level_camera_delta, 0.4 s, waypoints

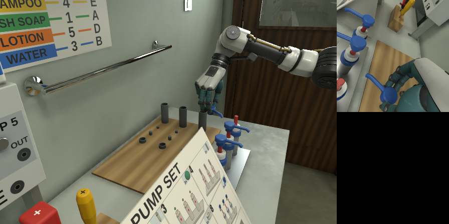R 137 337 740, 0 100 1, -69 0 -72, 24, tips 16 26 124, 25 65 125, 7 66 125, -10 42 56, -22 42 51. Base. Camera 515, -1 43 90, 100 3 0

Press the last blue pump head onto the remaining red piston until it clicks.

R555479470500465499485t502522493i498489497m499489496r500500501l500500500 B500500500
